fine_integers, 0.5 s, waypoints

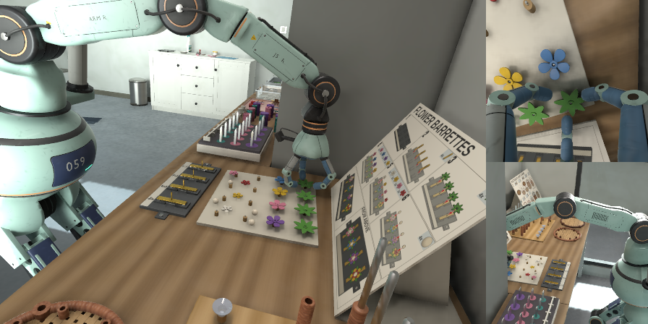R 642 132 21, 1 0 -100, 74 67 0, 49, tips 0 -32 133, 28 16 133, -28 16 133. Base. Camera 626 -591 383, -19 89 -41, 97 25 8
64183,13158,2095,12728,28641,21,4857,0,-3238,13330,2770,1584,13298,-2821,1625,13278,0,0,0

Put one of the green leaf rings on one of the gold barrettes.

64205,13181,1913,12724,28635,28,3825,0,-2738,13330,2370,1384,13298,-2321,1325,13278,0,-1,0
